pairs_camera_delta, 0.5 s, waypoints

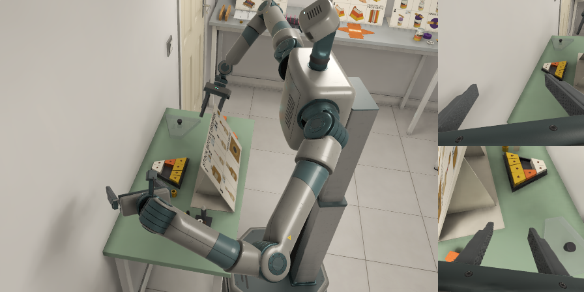R -54 -144 1966, -34 94 9, -88 -34 32, 66. L -260 121 1172, -43 -18 88, 90 -15 41, 128. Base. Camera 1350, 5 -74 -67

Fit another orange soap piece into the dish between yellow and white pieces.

R: position x=+117 y=+45 z=+41 rotation rx=+3.1 ry=+13.4 rz=+8.0 | L: position x=-1 y=+0 z=+1 rotation rx=+0.0 ry=+0.0 rz=+0.0 | base forward=+0 left=+0 turn_left=+0.0
